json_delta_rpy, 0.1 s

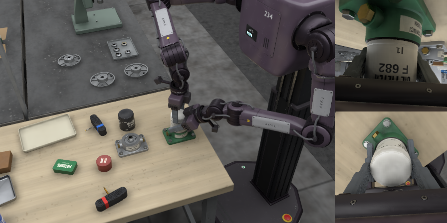R 372 -121 914, 1 -1 -100, -73 -68 0, 67. L 383 -133 858, 56 -59 -59, 73 69 0, 67. Base. Camera 860 813 1859, -32 -68 -66, -89 45 -3

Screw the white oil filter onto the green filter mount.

{"right": {"position": {"x": 0.3, "y": -0.3, "z": 0.0}, "rotation": {"roll": -0.1, "pitch": 0.0, "yaw": -3.3}, "grip": 0.52}, "left": {"position": {"x": -0.6, "y": -0.6, "z": 0.0}, "rotation": {"roll": 0.0, "pitch": 0.0, "yaw": -3.2}, "grip": 0.52}}
